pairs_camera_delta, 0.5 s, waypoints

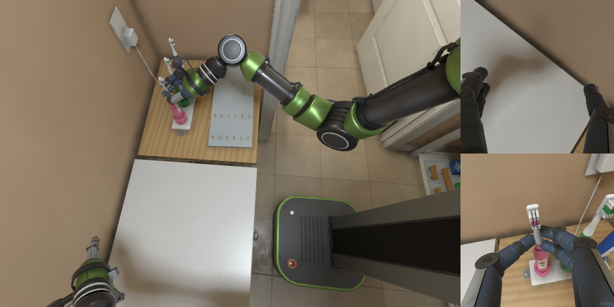R -191 -192 686, -82 2 58, 21 -92 33, 4, tips 0 -10 144, 12 10 146, -12 11 146. L -304 284 549, -33 26 91, -41 -91 11, 126, tips 0 75 145, 12 -74 147, -12 -74 147. Base. Camera 761, -7 -35 -93

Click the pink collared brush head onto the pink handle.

R: position x=+0 y=+11 z=+28 rotation rx=-0.2 ry=+0.6 rz=-0.2 grip=-4 thumb thumb_x=+0 thumb_y=+20 thumb_z=-11 index index_x=+0 index_y=-16 index_z=-8 middle middle_x=+0 middle_y=-16 middle_z=-7 | L: rotation rx=-0.1 ry=+0.6 rz=-0.2 | base forward=+0 left=+0 turn_left=+0.1
